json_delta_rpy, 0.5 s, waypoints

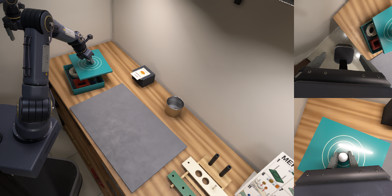R 592 -252 990, 38 -19 -90, -44 -90 0, 31. L 472 57 1154, 0 0 -100, 0 -100 0, 110. Base. Camera -399 -638 1791, 68 -1 -73, 11 -99 12

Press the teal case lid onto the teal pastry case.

{"right": {"position": {"x": -44.4, "y": 38.0, "z": -35.5}, "rotation": {"roll": 0.0, "pitch": 0.1, "yaw": -0.5}, "grip": 0.00}, "left": {"position": {"x": 0.0, "y": 0.2, "z": 0.0}}, "base": {"forward": 0.2, "left": 0.1, "turn_left": 0.0}}
